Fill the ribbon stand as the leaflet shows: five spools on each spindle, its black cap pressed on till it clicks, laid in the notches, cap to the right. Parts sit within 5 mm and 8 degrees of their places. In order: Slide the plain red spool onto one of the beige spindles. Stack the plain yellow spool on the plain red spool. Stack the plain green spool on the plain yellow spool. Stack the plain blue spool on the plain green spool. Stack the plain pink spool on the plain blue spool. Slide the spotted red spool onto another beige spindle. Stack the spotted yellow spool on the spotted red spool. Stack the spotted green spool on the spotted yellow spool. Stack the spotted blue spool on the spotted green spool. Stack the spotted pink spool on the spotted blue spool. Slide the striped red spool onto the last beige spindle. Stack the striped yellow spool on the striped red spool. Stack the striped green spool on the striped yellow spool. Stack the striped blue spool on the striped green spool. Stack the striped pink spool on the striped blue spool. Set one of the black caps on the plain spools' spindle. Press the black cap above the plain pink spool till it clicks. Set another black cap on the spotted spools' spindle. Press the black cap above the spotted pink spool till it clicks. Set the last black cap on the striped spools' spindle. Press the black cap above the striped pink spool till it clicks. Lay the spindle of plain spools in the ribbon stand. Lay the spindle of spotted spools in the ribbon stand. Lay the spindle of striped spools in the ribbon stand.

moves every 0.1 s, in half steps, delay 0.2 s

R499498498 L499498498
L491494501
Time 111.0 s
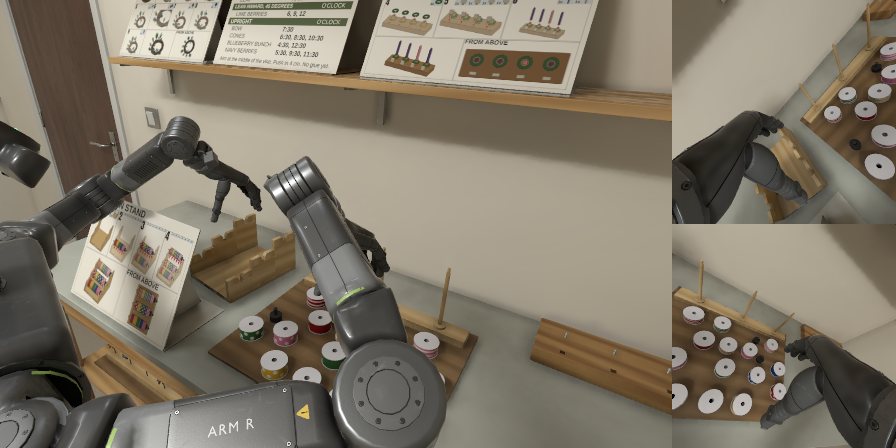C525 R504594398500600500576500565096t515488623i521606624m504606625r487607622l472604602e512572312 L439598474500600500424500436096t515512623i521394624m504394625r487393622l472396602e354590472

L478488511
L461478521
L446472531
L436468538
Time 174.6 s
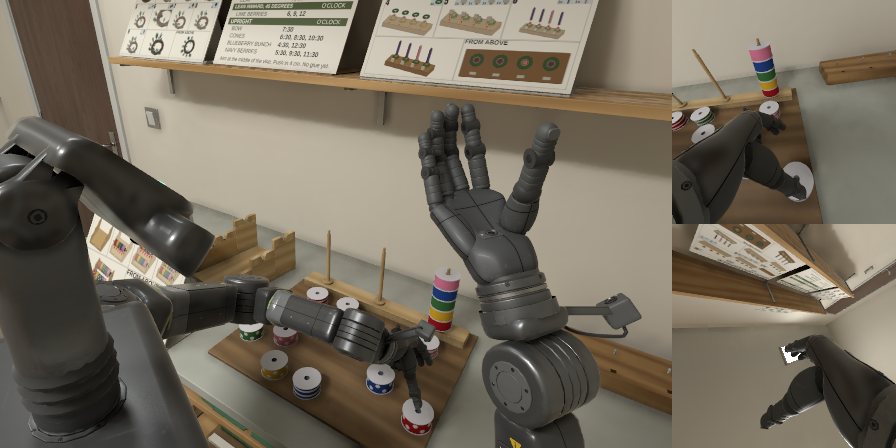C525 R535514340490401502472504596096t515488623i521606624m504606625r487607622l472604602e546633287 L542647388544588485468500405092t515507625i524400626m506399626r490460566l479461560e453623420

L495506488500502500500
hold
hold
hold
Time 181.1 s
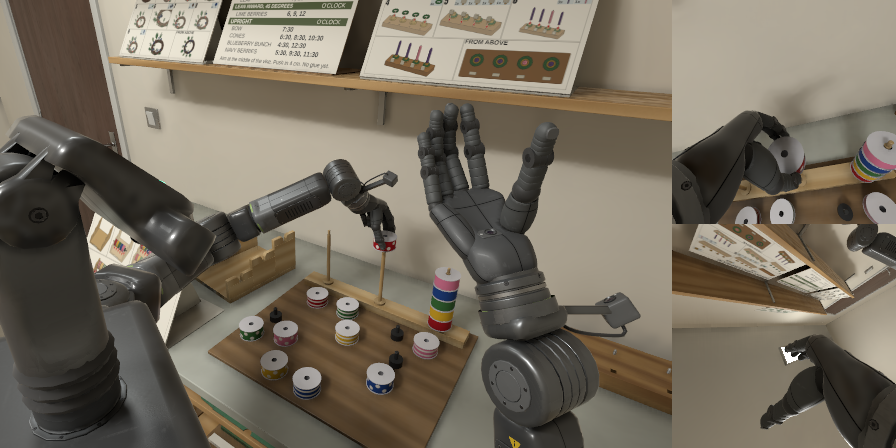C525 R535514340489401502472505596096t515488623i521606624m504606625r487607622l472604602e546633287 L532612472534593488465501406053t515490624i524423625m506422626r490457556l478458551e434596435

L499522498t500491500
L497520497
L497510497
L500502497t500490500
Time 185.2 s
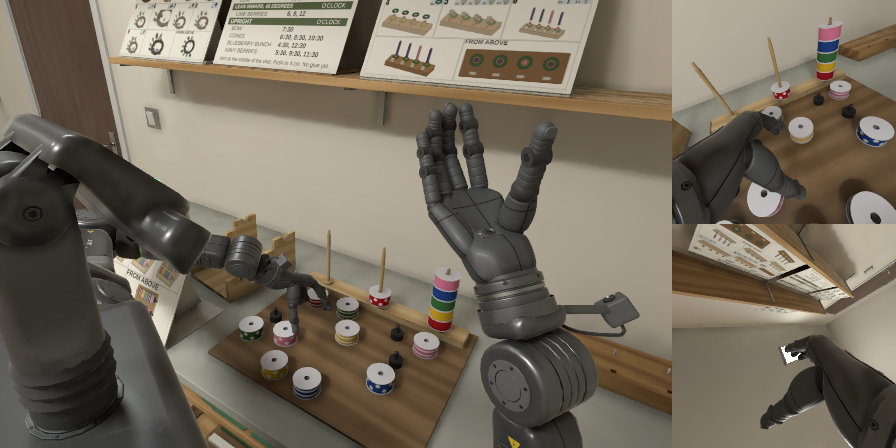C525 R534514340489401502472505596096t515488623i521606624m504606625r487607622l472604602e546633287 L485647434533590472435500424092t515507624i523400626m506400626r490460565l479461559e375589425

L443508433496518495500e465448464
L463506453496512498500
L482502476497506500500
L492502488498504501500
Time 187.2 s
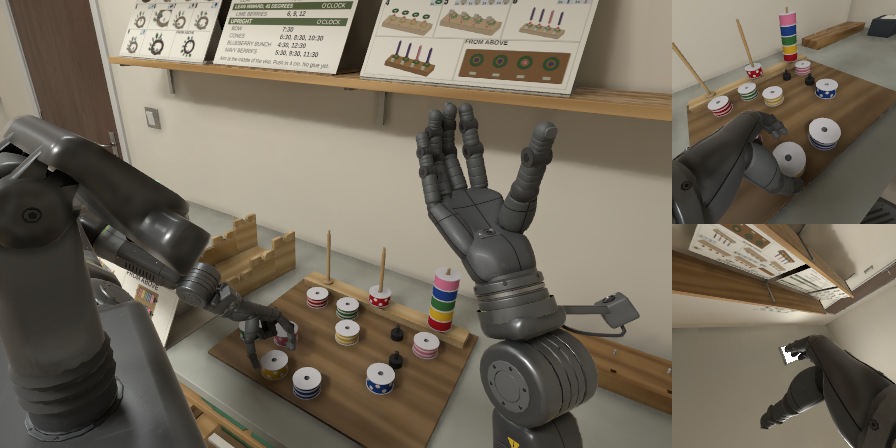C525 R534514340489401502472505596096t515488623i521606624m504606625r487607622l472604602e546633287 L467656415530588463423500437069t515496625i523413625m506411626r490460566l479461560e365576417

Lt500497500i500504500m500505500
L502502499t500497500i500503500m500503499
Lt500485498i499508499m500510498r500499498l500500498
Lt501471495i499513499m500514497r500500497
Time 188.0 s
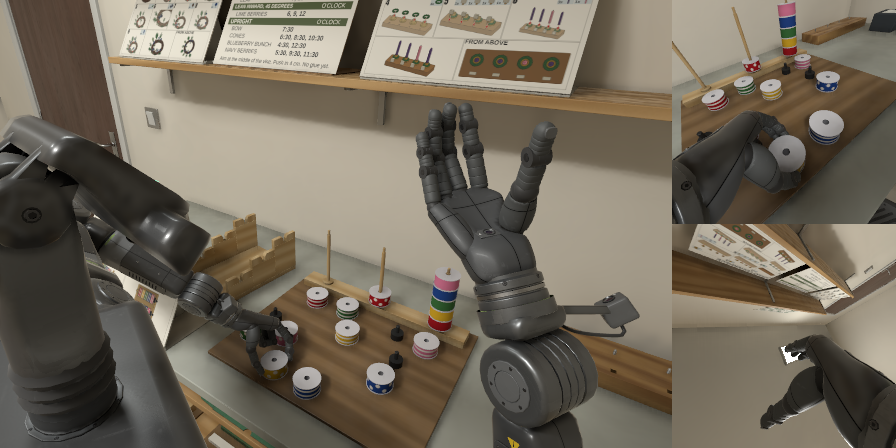C525 R534514340489401502472505596096t515488623i521606624m504606625r487607622l472604602e546633287 L467661415530588464423500437052t515487624i524421625m506420625r490460563l479461557e367579418

L516422510501488502500t501483498i499508499m500509498r500500497l500500498
L532412523501486502500t501486498i499507499m500508498l500500498
L552420543501484502500t500488499i499506500m500507499r500499497l500500498
L569434560501484502500t500489499i500505499l500499498
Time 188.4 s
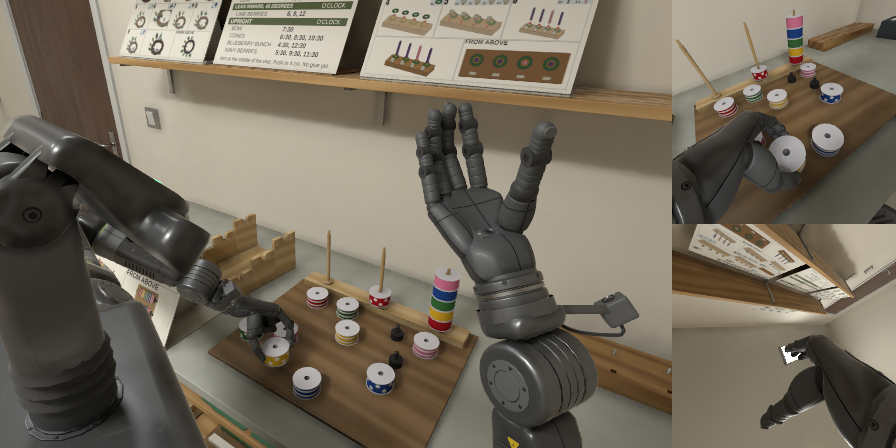C525 R534514340489401502472504596096t515488623i521606624m504606625r487607622l472604602e546633287 L469650416531589466427500432052t515488625i524421626m507420625r490460560l479460555e365576416

L579444569501484502500l500499498
L582446569501484502500r499499499
L581446568501484502500l500499499
L580446566503482500500t501488499i499505500r500499499l500499499
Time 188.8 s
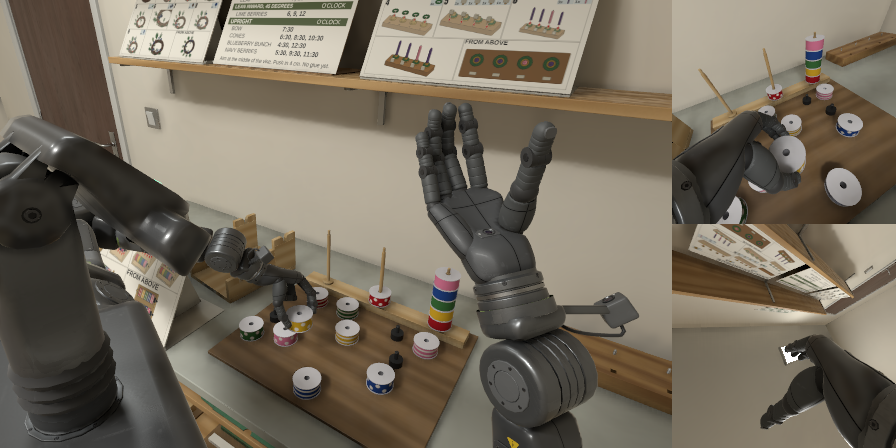C525 R534514340489401502472505596096t515488623i521606624m504606625r487607622l472604602e546633287 L483637429534589470435499424053t515489624i524421625m507421625r490459557l479459552e371582421

L580446566504482502500e593552539
L580446566503482503500
L581444568503484503500t500487499r499499499
L578448568503484500500
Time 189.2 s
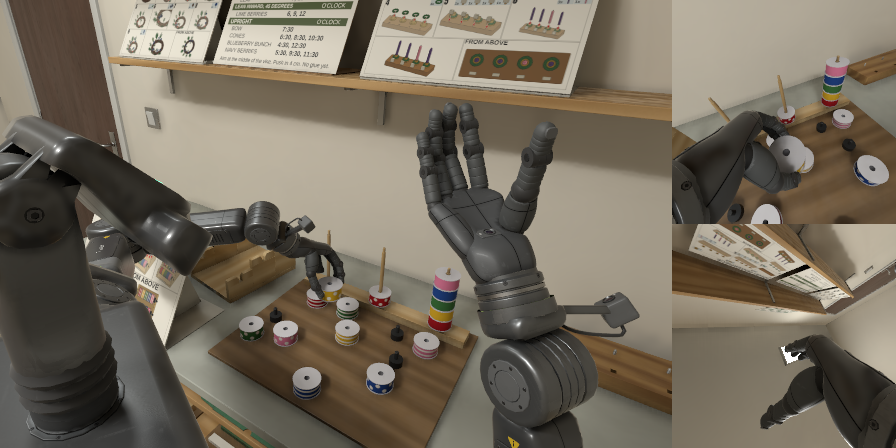C525 R534514340489401502472505596096t515488623i521606624m504606625r487607622l472604602e546633287 L499627443536590475444499417053t515489624i524421625m507420625r490458556l478458551e387596430

L578448568503482500500
L578448568504482502500
L579452569504482502500
L577462566503484500500
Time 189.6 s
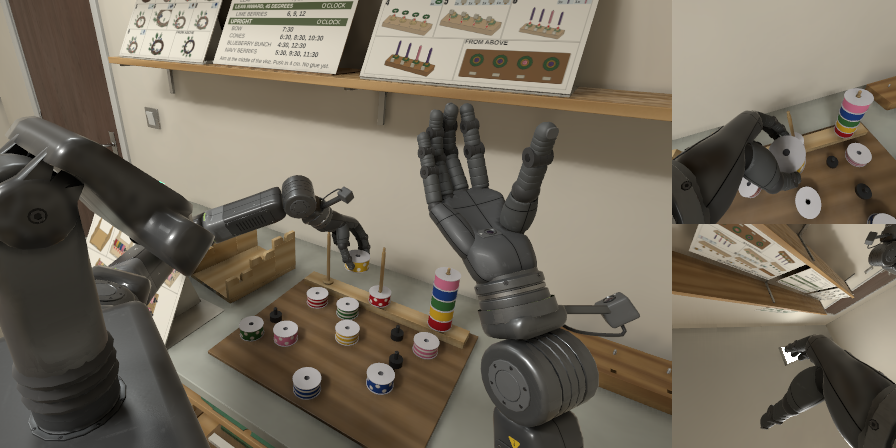C525 R535514340490401502472505596096t515488623i521606624m504606625r487607622l472604602e547633287 L515616458537591479454499411053t515489624i524421625m507420626r489457556l478458551e409600435

L561480553503486500500
L541496536503490500500
L518502519504494499500
hold
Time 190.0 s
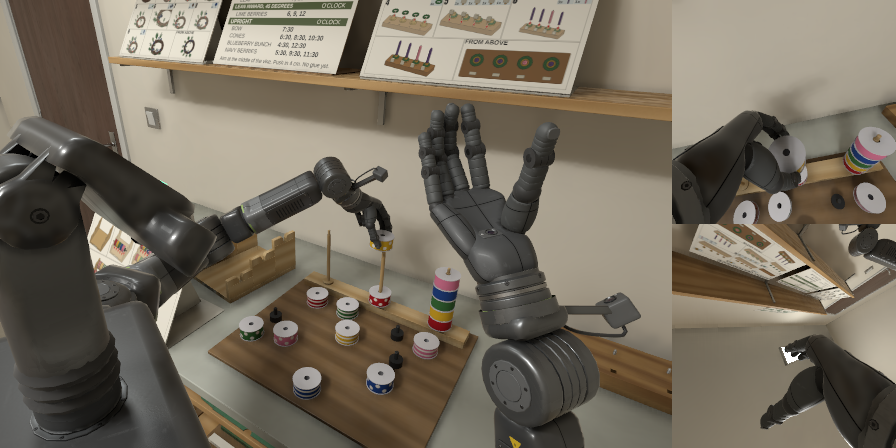C525 R535514340490401502472505596096t515488623i521606624m504606625r487607622l472604602e547633287 L530610470538591483463498407053t515489624i524421625m507420626r489457556l478458551e430598435

hold
hold
hold
hold
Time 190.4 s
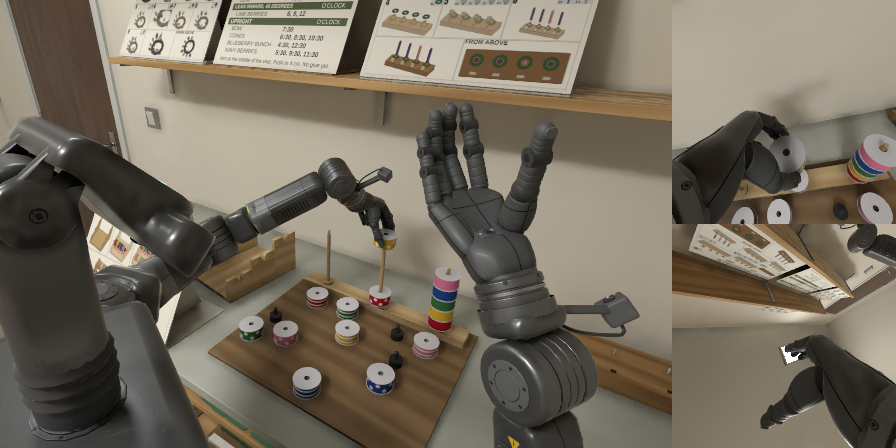C525 R534514340489401502472505596096t515488623i521606624m504606625r487607622l472604602e547633287 L531611472538591485464500407053t515489624i524421625m507420626r489457556l478458551e433598435

hold
Lt501488499
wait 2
L497500497499500496500
L497506497496500493500
L497516497496500493500
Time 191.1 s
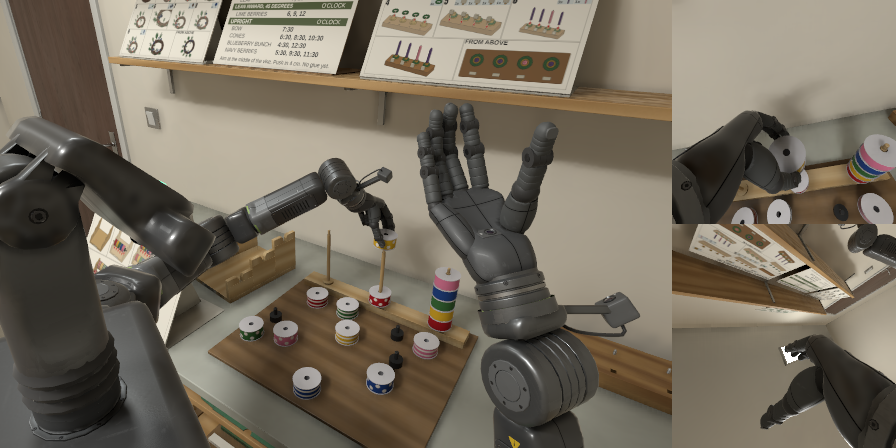C525 R535514340489401502472505596096t515488623i521606624m504606625r487607622l472604602e547633287 L531611472539591485464500407053t516489624i524421625m507420626r489457556l478458551e433598435

L500522497e487506500
L500526497e492508499
L500524497e493510498
L499518496
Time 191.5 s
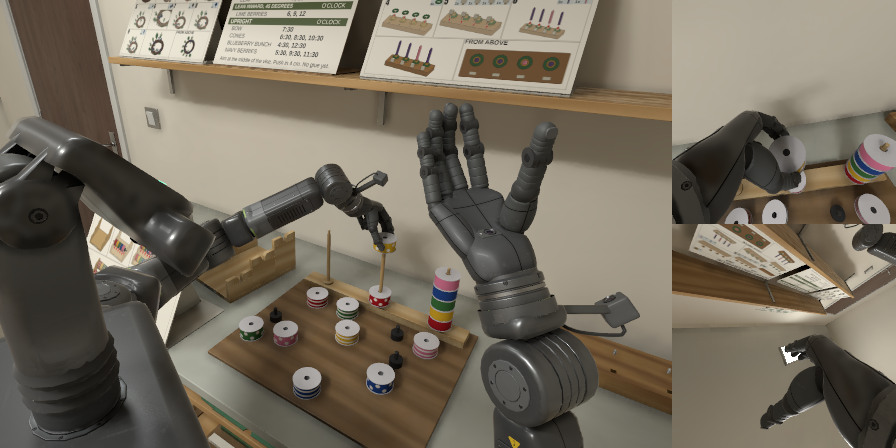C525 R534514340489401502472505596096t515488623i521606624m504606625r487607622l472604602e547633287 L531614472542589484464500407053t516489624i524421625m507420626r489457556l478458551e431600435

hold
hold
hold
hold
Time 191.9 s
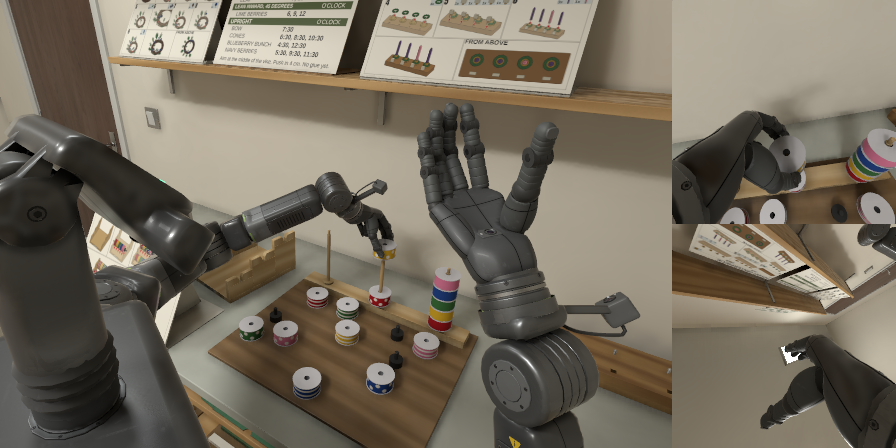C525 R535514340489401502472505596096t515488623i521606624m504606625r487607622l472604602e546633287 L531618472542589484464500407053t516489624i524421625m507420626r489457556l478458551e430601434

hold
L500516497
L500540497
L500570497
L499586498
L499594496
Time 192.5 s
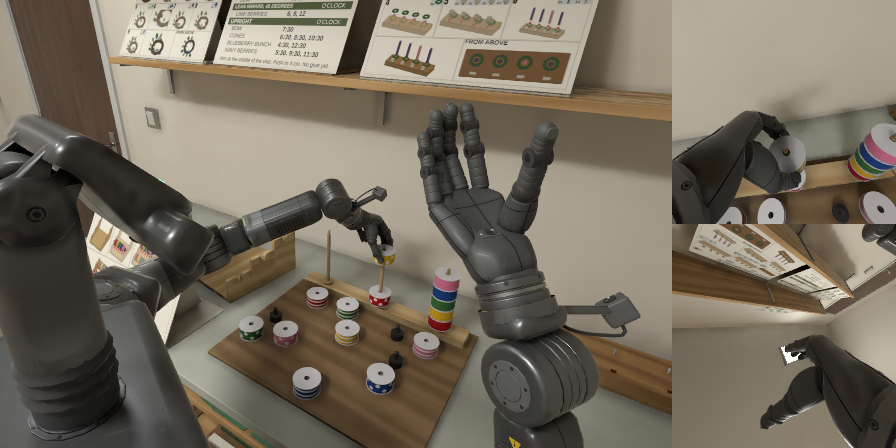C525 R535514340489401502472505596096t515488623i521606624m504606625r487607622l472604602e546633287 L531624472542589484464500407053t516489624i524421625m507420626r489457556l478458551e429603434

L499588496
L499568496
L499544498e497512497
L499518498
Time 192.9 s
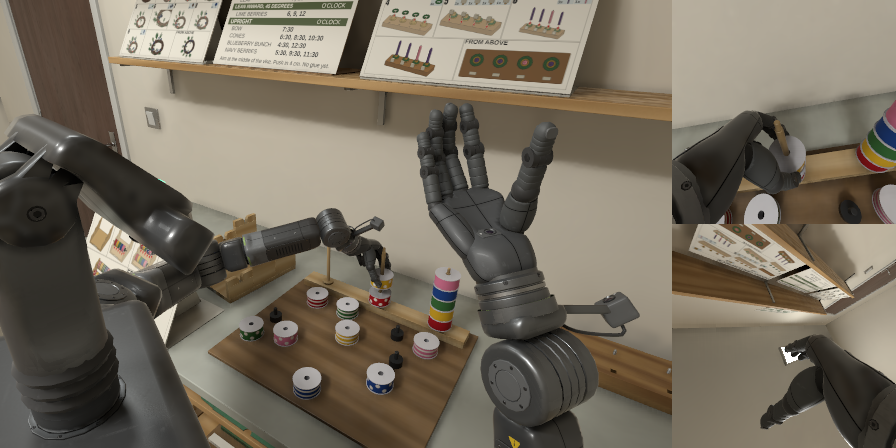C525 R535514340489401502472505596096t515488623i521606624m504606625r487607622l472604602e546633287 L531642472542589483464500407053t516489624i524421625m507421626r489457556l478458551e427611432

hold
hold
hold
hold
L500498497t500491499i499504499m500505499
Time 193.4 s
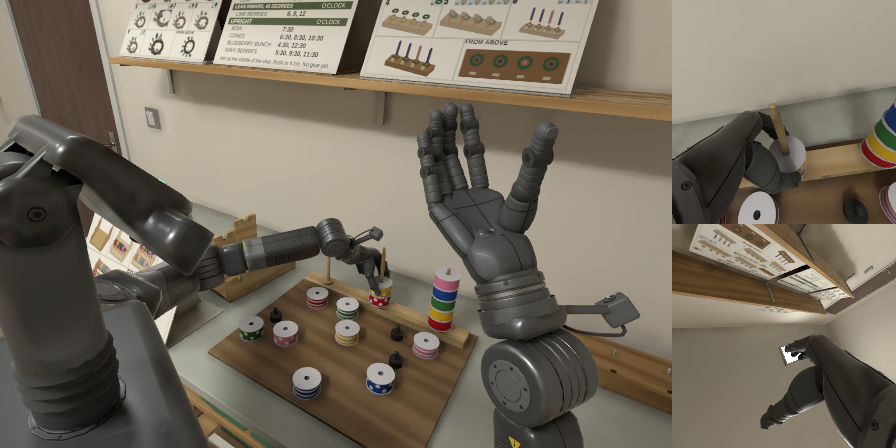C525 R535514340489401502472505596096t515488623i521606624m504606625r487607622l472604602e546633287 L531647472542589484464500407053t516489624i524421625m507421626r489457556l478458551e426612432

L497496497t500497500i500501500m500502500
L486480502t500501500i500499500m500499500
L470458507t500501500i500498500
L442442509t500502500i500498500m500498500
L419440503t500502500i500498500m500497500
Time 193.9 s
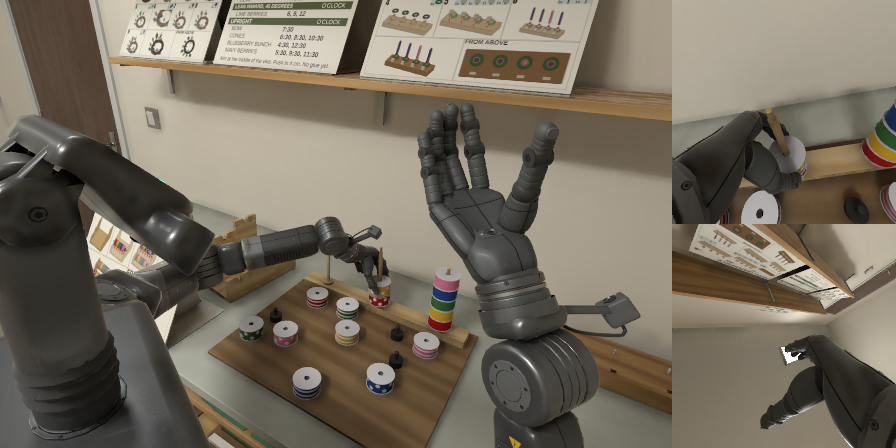C525 R535514340489401502472505596096t515488623i521606624m504606625r487607622l472604602e546633287 L529645472542589484464500407056t516490624i524420625m507420626r489457556l478458551e425612432

L401466485500498500500t500505500i500494500m500493500r500501502l500501501
L395494466500496500500t500509500i500489500m500489500r500501504l501502503
L392518453t499514500i500485500m500485500r501503504l501503504
L395520450499496498500i500490500m500487500r500501506l501501505
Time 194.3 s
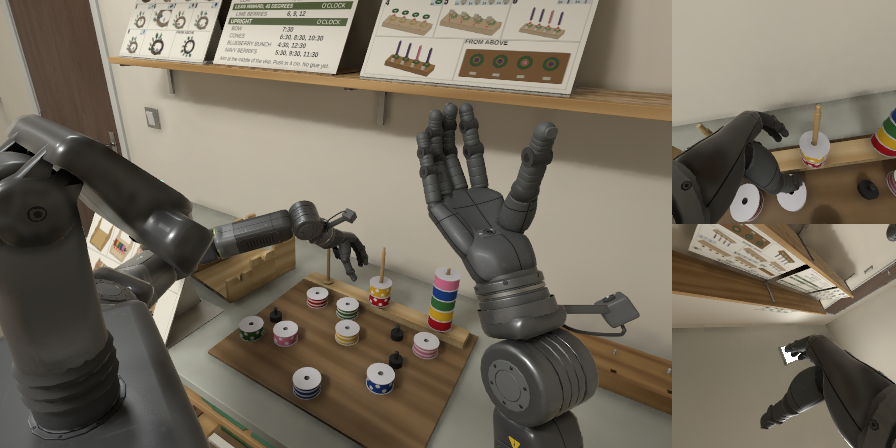C525 R534514340489401502472505596096t515488623i521606624m504606625r487607622l472604602e546633287 L512636472543589485466500406064t516494625i524415625m507415626r490458557l478459552e411607434

L394522449i500493500r500500503
L394522449497496500500r500500503l500501503
L392522450497496500500r500500502l500500502
L393522451500496500500r500500502
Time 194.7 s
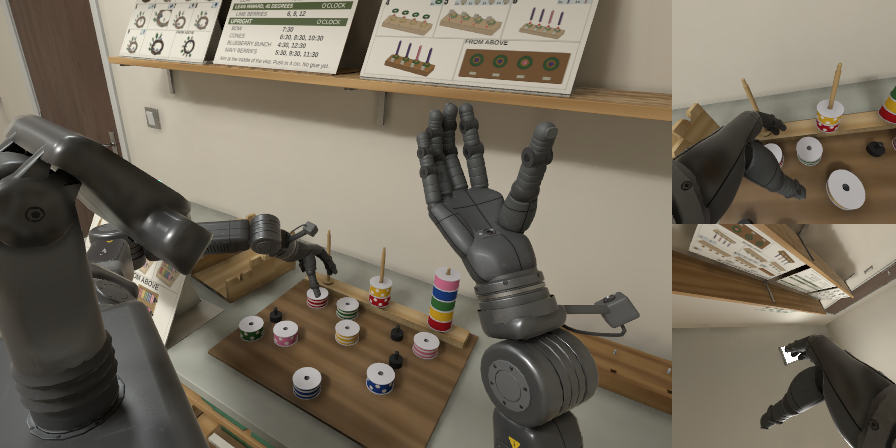C525 R534514340489401502472505596096t515488623i521606624m504606625r487607622l472604602e546633287 L491641462544589486468501405091t515507624i524401626m507400626r490459562l479460557e387599429

L393522451500496500500r500500502l501500502e426398447
L395522450497496500500r500500502
L393522451497496500500
L400522453498496501500
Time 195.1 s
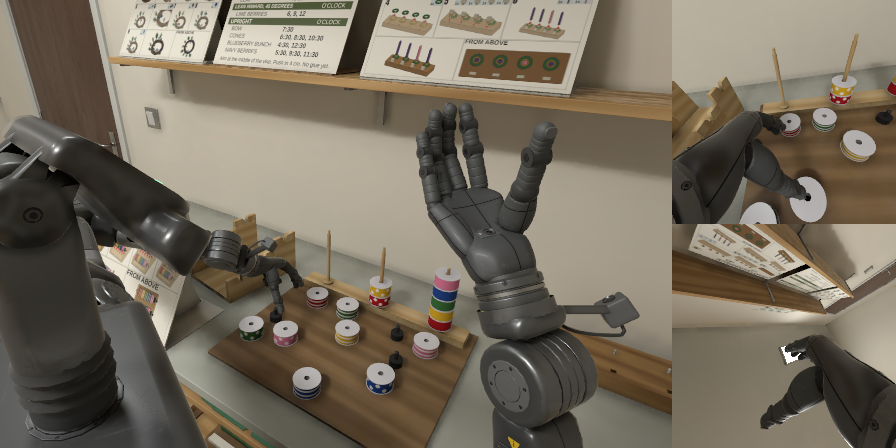C525 R534514340489401502472505596096t515488623i521606624m504606625r487607622l472604602e546633286 L469645453545589488472501404092t515507624i524400626m507400626r490460565l479461559e369580420

L422516464
L451510476499498498500
L475506489
L490502495
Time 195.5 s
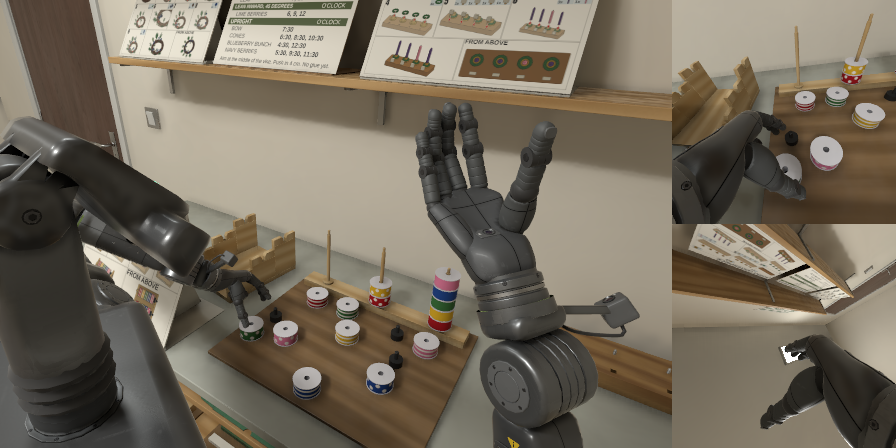C525 R534514340489401502472505596096t515488623i521606624m504606625r487607622l472604602e547633287 L451649445545588488474500403092t515507624i524400626m507400626r490460566l479461560e360566409

L497500497
hold
L502498499
hold
hold
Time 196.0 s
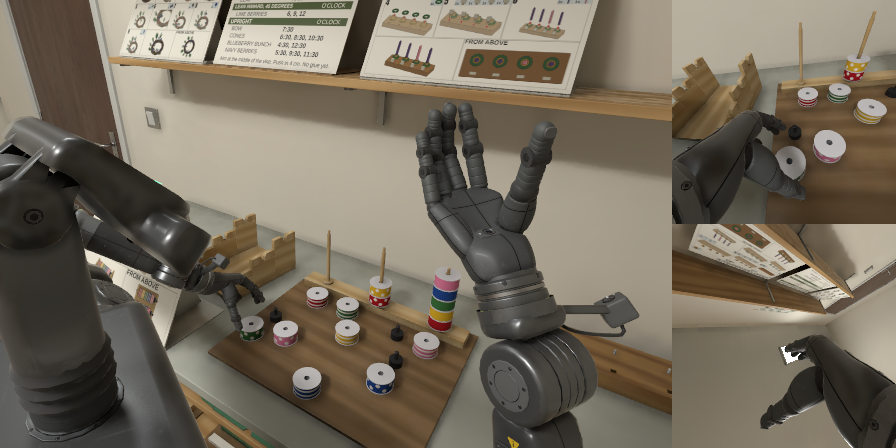C525 R534514340489401502472505596096t515488623i521606624m504606625r487607622l472604602e547633287 L448650444546588488474500403092t515507624i524400626m507400626r490460566l479461560e358565406

hold
hold
L503500500
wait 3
L503510500t500495500i500505500m500505500
L503526500t500489500i500511500m500510500
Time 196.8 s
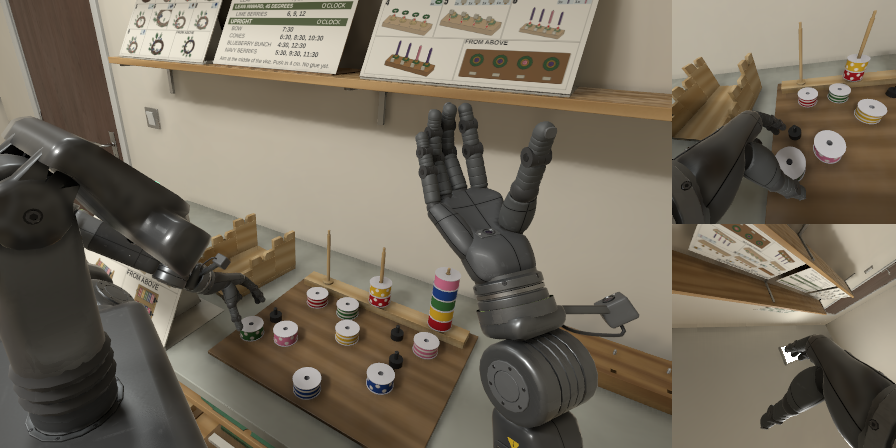C525 R534514340489401502472505596096t515488623i521606624m504606625r487607622l472604602e547633287 L449650444546588488474500403092t515507624i524400626m507400626r490460566l479461560e358565406

L504542499t500489500i500511500m500511500
L502548499501500502500t500490500i500510500m500511500
L503540497t500490500i500511500m500512500
L502524499t500494500i500505500m500507500
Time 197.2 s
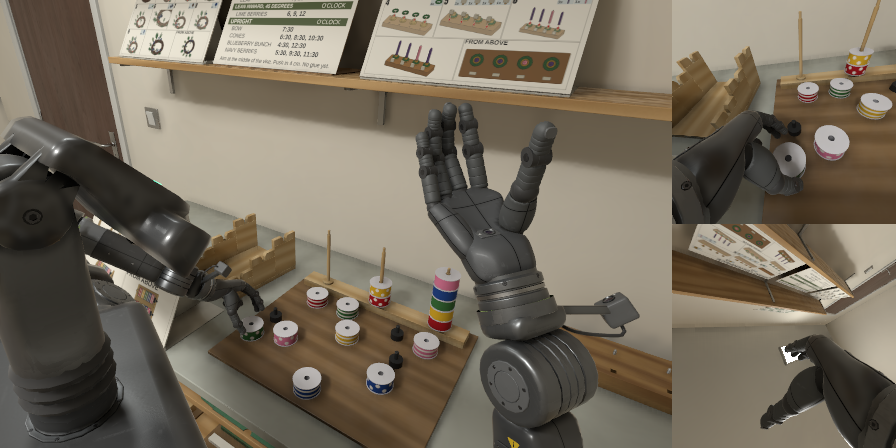C525 R534514340489401502472505596096t515488623i521606624m504606625r487607622l472604602e547633287 L449656444546588488474500403070t515496625i524411626m507410626r490460566l479461560e358569408

L502510499t500492500i499502500m500503499r500500499l500499499
Lt501481498i499507499m499508498r500500497l500500498
Lt502469494i499514498m499514496l501500497
Lt502469493i499515498m499516496r500500497l501500497
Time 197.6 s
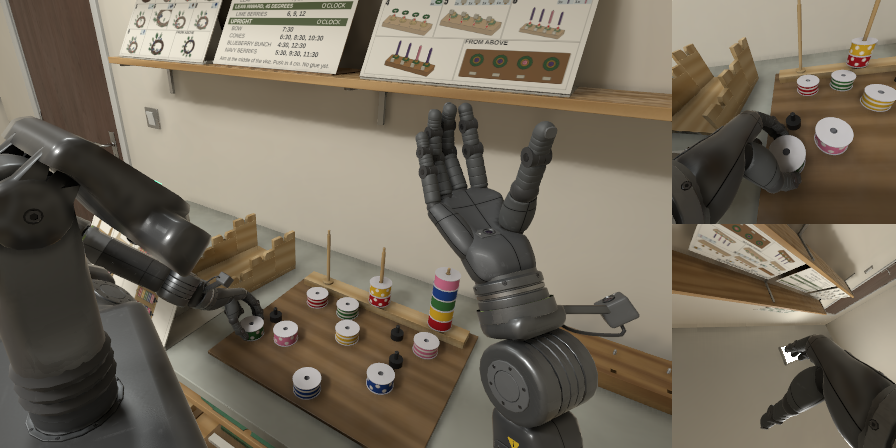C525 R534514340489401502472505596096t515488623i521606624m504606625r487607622l472604602e547633287 L449661444545588488474500403056t515488625i523418626m507418625r490460565l479461559e359573410

Li499517497m500517496r500500497
L502494499t501475495i499515498m500515497r500500497l500500497
L502474499t500479496i499512499m500512498r500500497
L506450500500502500500t500481497i499510499m500510499r500500497l500500498
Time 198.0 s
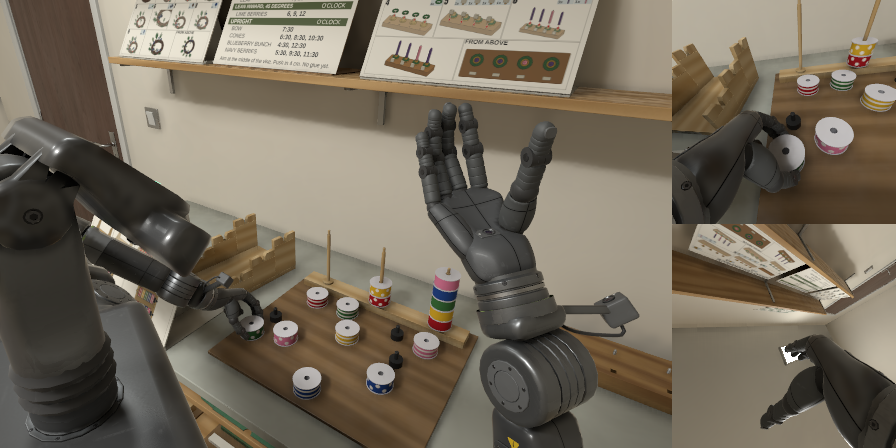C525 R534514340489401502472505596096t515488623i521606624m504606625r487607622l472604602e547633287 L449661444545588488474500403052t516486625i524419625m506419625r490460562l479461556e359573410

L522426508t500484498i499508499m500508499r500499497l500499498
L546416514501502502500t500486498i500507499m500507499
L575428523501504502500t500487499i500506500l500499498
L597450531500504503500t500488499r500499499
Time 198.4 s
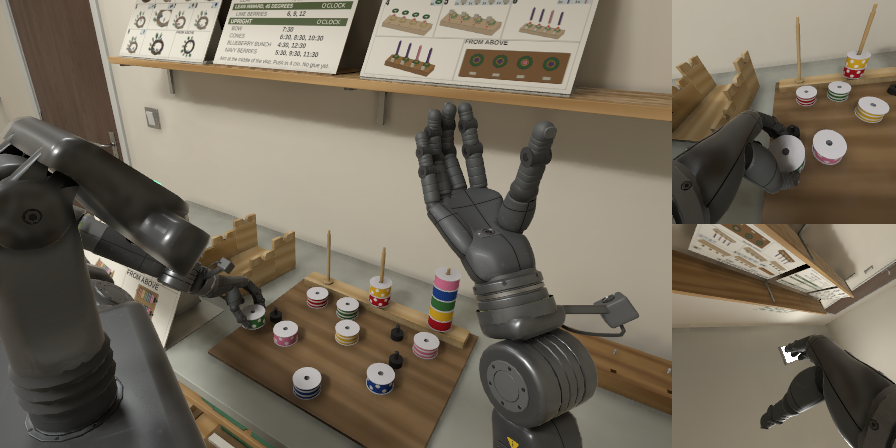C525 R534514340489401502472504596096t515488623i521606624m504606625r487607622l472604602e547633287 L451650445545588488474500404053t515487625i523420625m507419625r490459558l479460553e359568408

L609460536498504501500l500499499
L609456536500504500500t501487498i499506499r499499499
L607452533t501486498r499499499l500499499
L605448531503502500500t501485498i499507499m500508498
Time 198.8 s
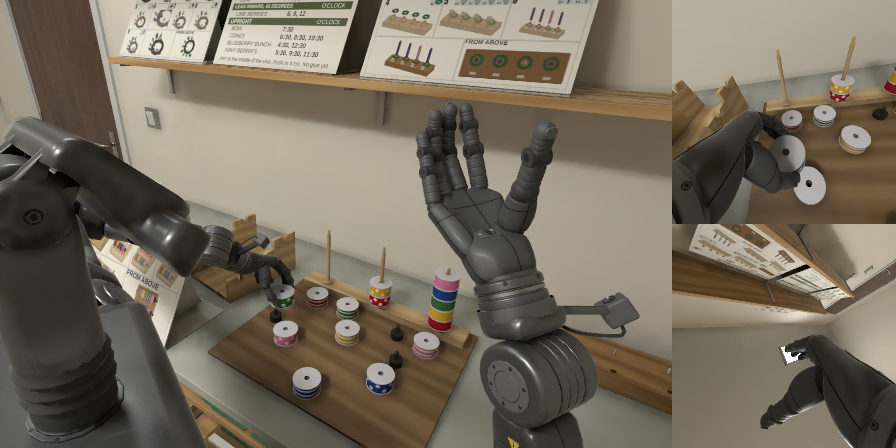C525 R534514340489401502472505596096t515488623i521606624m504606625r487607622l472604602e547633287 L471640452543589486471499404054t514488625i524420626m507419625r490458557l478459551e367574417

L602446531501502502500r500499499e601602548
Re495502504 L602444531501504502500e613584541
L601442533e622560533
L600442531501502502500e627540526
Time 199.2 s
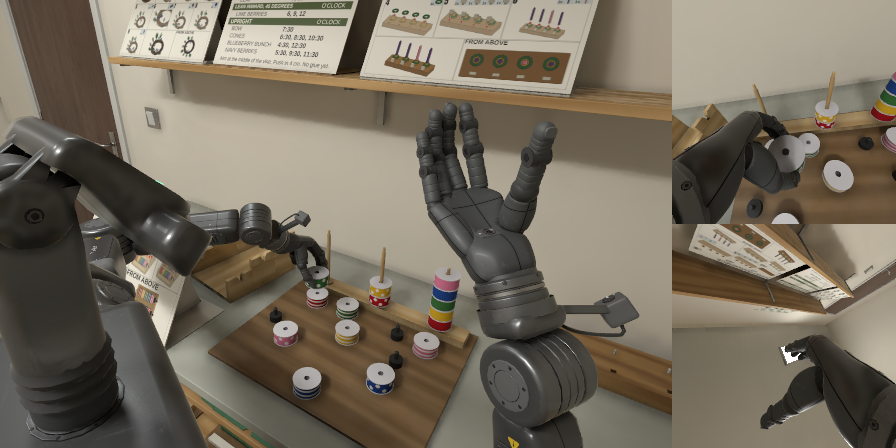C525 R534514340489401502472505596096t515488623i521606624m504606625r487607622l472604602e547633286 L491630459542589486469499405053t515488624i524420625m507419625r490457556l478458551e383596428

L597436531503502500500
L597436528503504500500
L595440529
L593450526501502502500
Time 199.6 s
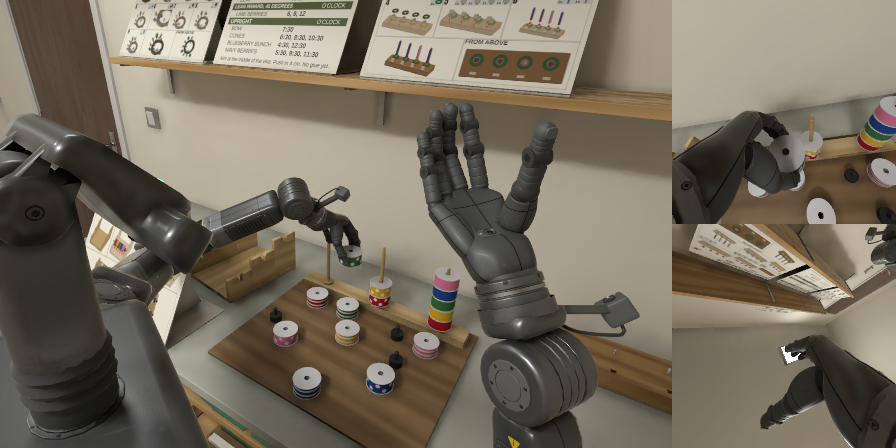C525 R535514340490401502472505596096t515488623i521606624m504606625r487607622l472604602e546633287 L512618466541590485466499406053t515488624i524420625m507419625r490457556l478458551e408605434

L575470523
L553490516503500500500
L526502509
hold
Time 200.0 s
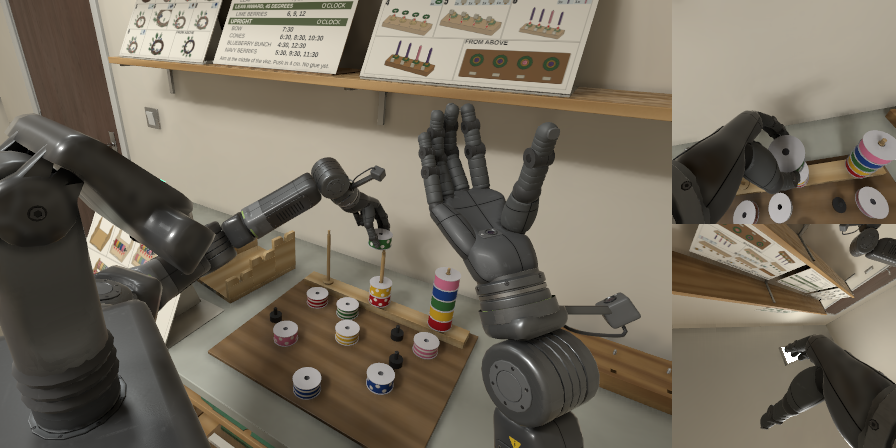C525 R535514340490401502472504596096t515488623i521606624m504606625r487607622l472604602e546633287 L529610471539590484465499407053t515488624i524420625m507419625r490457556l478458551e431602434

L497498500502500499500
hold
hold
L500502497499500498500
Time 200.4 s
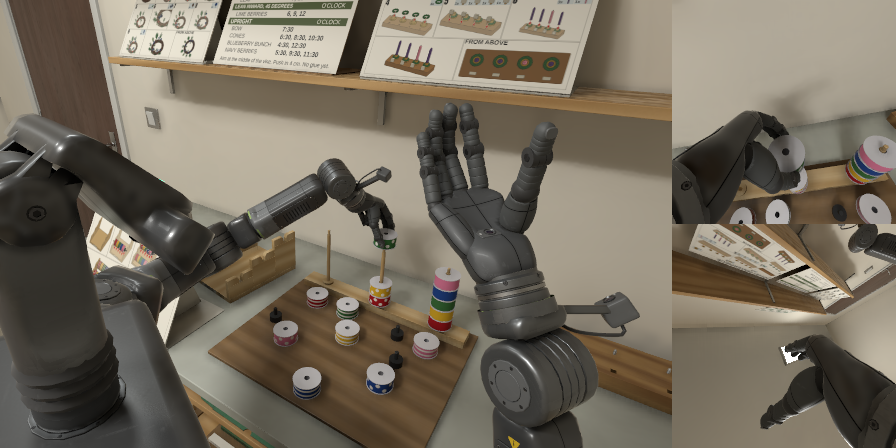C525 R534514340489401502472505596096t515488623i521606624m504606625r487607622l472604602e546633287 L531611472540590485464500407053t515488624i524420625m507419625r490457556l478458551e435601433

L499508496498500494500
L499516496
L499522496
L500526497
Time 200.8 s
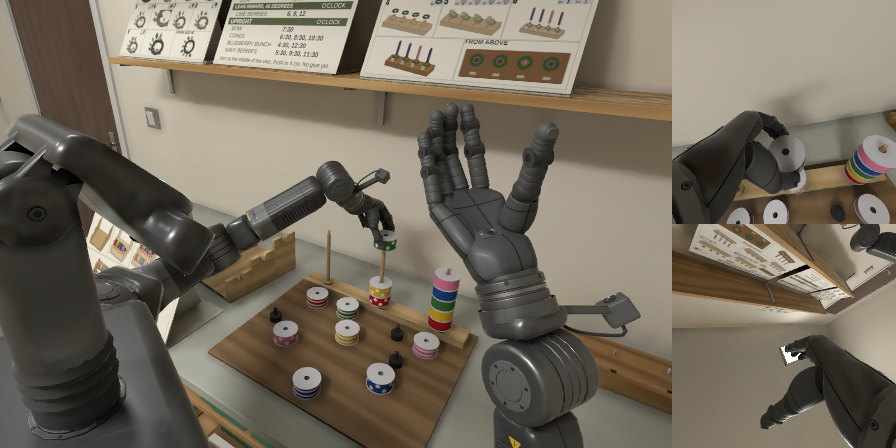C525 R535514340489401502472505596096t515488623i521606624m504606625r487607622l472604602e546633287 L531613472542589484464500407053t515488624i524420625m507419625r490457556l478458551e434602433

L500526497
L500516497
hold
Lt500484498m499507499
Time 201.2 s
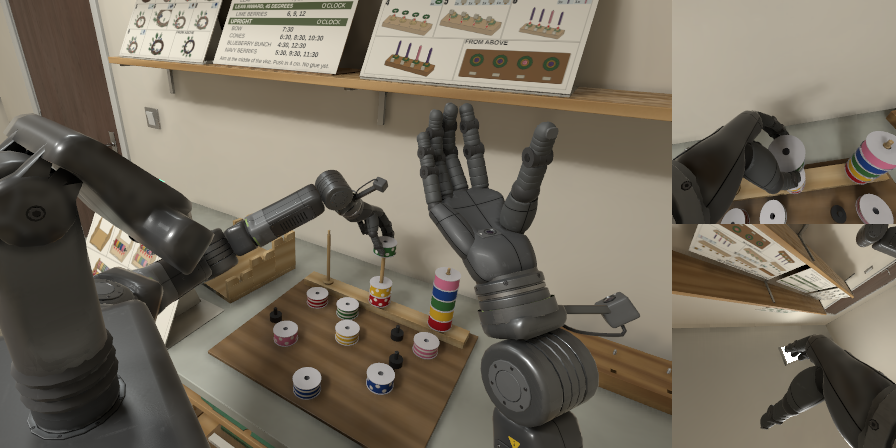C525 R534514340489401502472505596096t515488623i521606624m504606625r487607622l472604602e546633287 L531617472543589484464500407053t516488624i524420625m507419625r490457556l478458551e432605433

L500508497m499508499
Lt499484498
L500500497
L500486497
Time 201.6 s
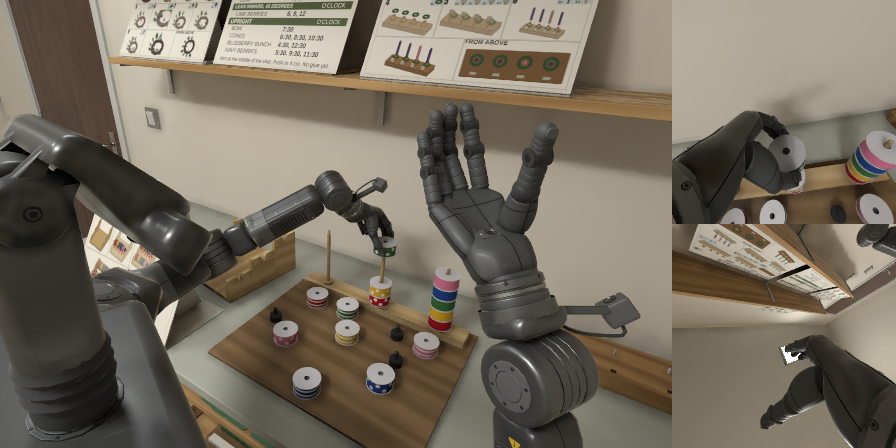C525 R535514340489401502472505596096t515488623i521606624m504606625r487607622l472604602e546633287 L531617472543589484464500407053t517487624i524420625m506419625r490457556l478458551e432605433

L488470502
L467458510e479478510
L449464517e462480511
L446482517
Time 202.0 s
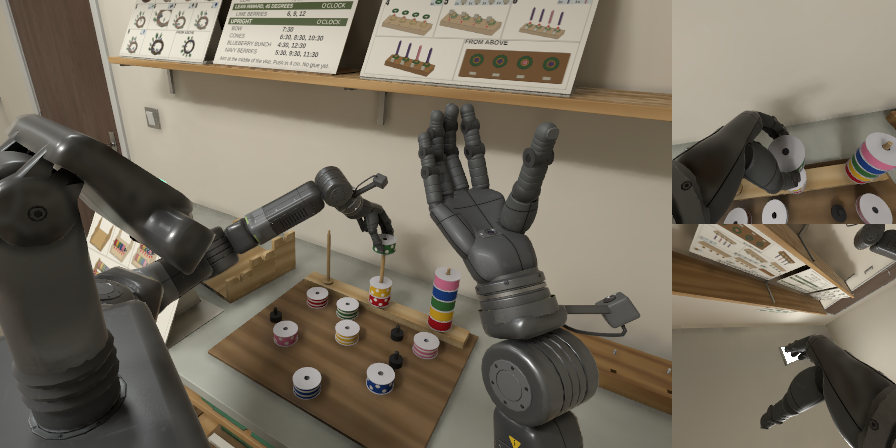C525 R535514340490401502472505596096t515488623i521606624m504606625r487607622l472604602e546633287 L530614472542589484464500407053t515487624i523420625m506419625r490457556l478458551e433604433

L461496512
hold
hold
hold
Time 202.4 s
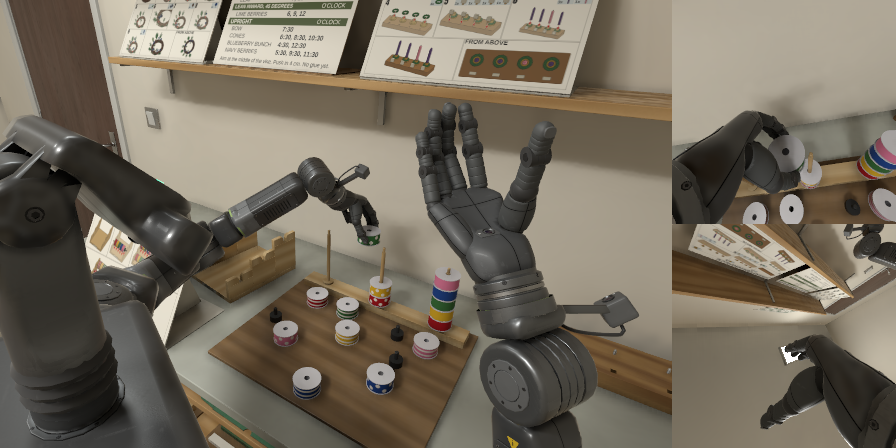C525 R534514340489401502472505596096t515488623i521606624m504606625r487607622l472604602e546633287 L521611476542589484464500407053t515487624i523420625m506419625r490457556l478458551e425602435

hold
L497496497
hold
L497496497
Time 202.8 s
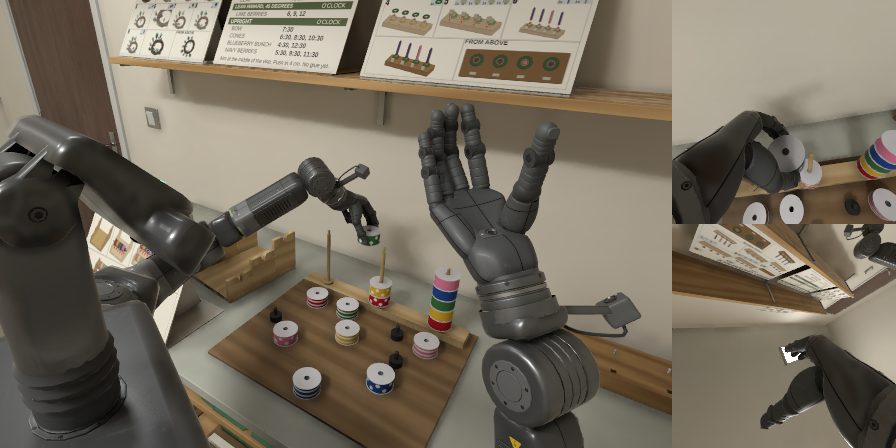C525 R535514340490401502472505596096t515488623i521606624m504606625r487607622l472604602e546633287 L521611476542589484464500407053t515487624i523420625m506419625r490457556l478458551e425602435

L496496495
Lt499485498m500508499
hold
hold
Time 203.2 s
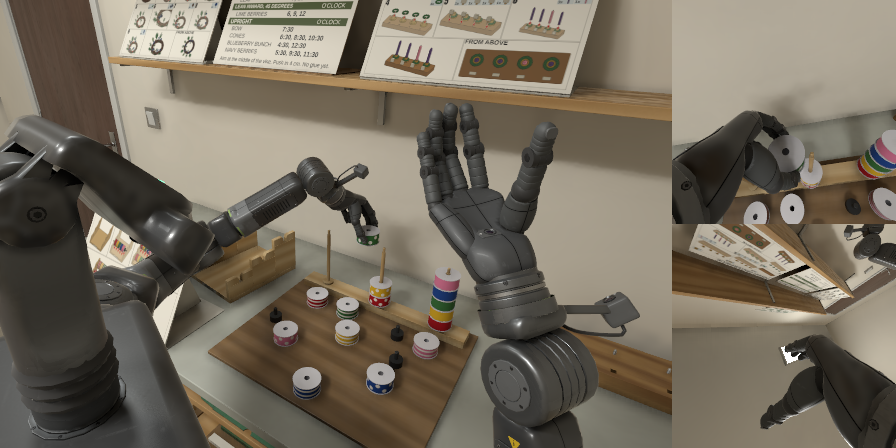C525 R535514340489401502472505596096t515488623i521606624m504606625r487607622l472604602e546633287 L521611476542589484464500407053t515487624i523420625m506419625r490457556l478458551e424602435

hold
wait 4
L515496490
L533496483500500503500
L546498477
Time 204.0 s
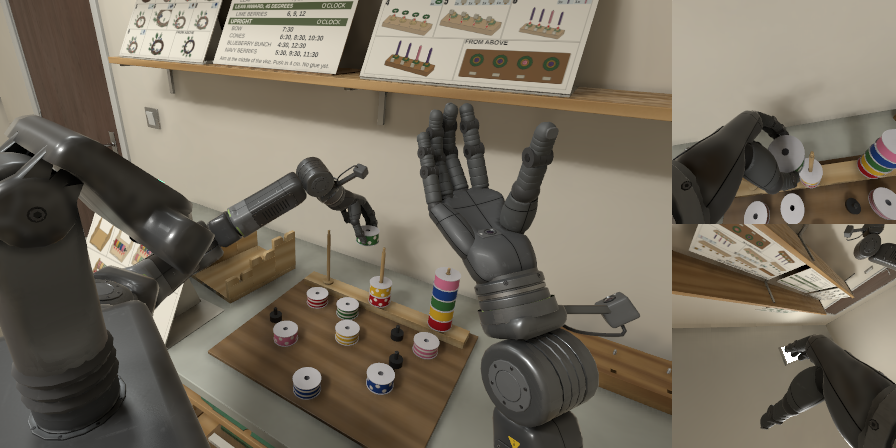C525 R535514340489401502472505596096t515488623i521606624m504606625r487607622l472604602e546633287 L520611476542589484464500407053t514487624i523420625m506419625r490457556l478458551e424602435

L546500477501500502500t502485499
L534502482
L518502487
L506504495
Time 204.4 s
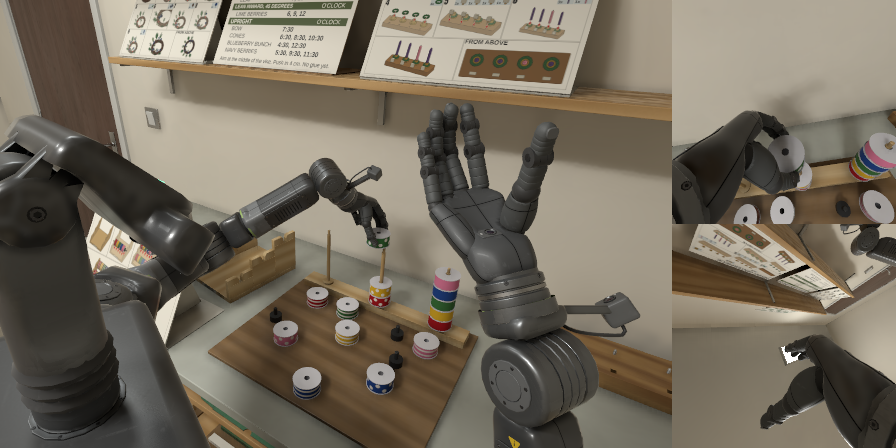C525 R535514340490401502472505596096t515488623i521606624m504606625r487607622l472604602e546633287 L528611472541590484464499407053t514487624i523420625m506419625r490457556l478458551e431602434

L502508496
L500514497
L499518496
L499522496
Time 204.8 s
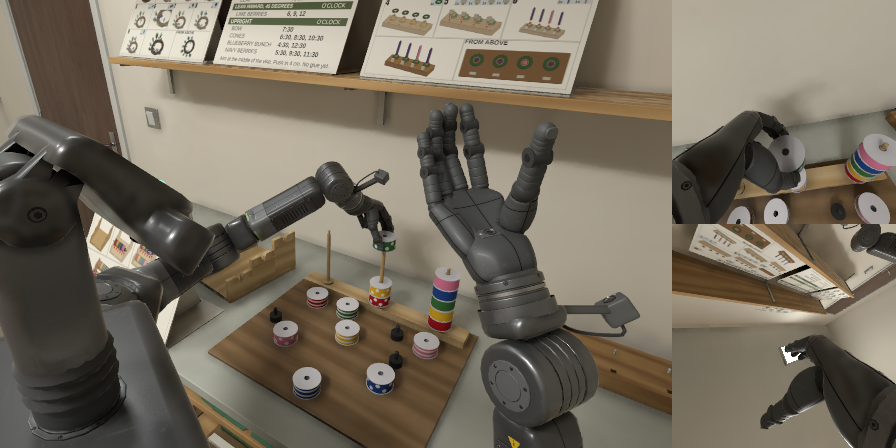C525 R534514340489401502472505596096t515488623i521606624m504606625r487607622l472604602e546633287 L531613471541590484464499407053t515488625i523420625m506419625r490457556l478458551e433602434

L499520496
L500512497
hold
hold
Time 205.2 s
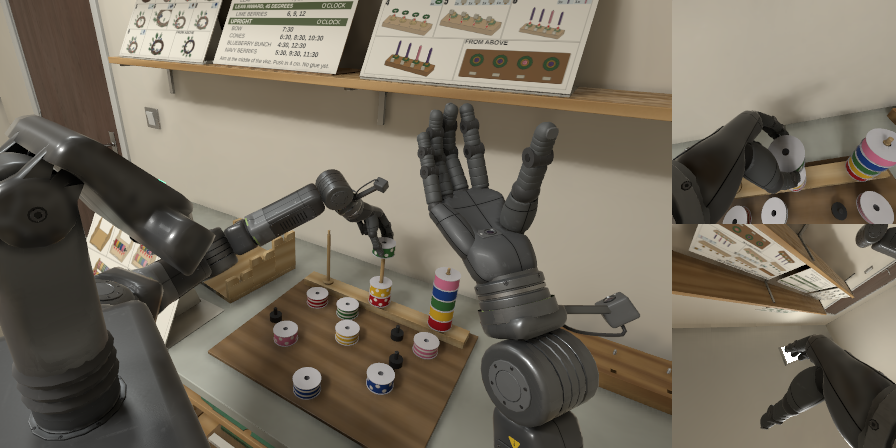C525 R535514340489401502472505596096t515488623i521606624m504606625r487607622l472604602e546633287 L531617471541590484464499407053t515488625i523420625m506419625r490457556l478458551e432605433

hold
hold
hold
L502496496
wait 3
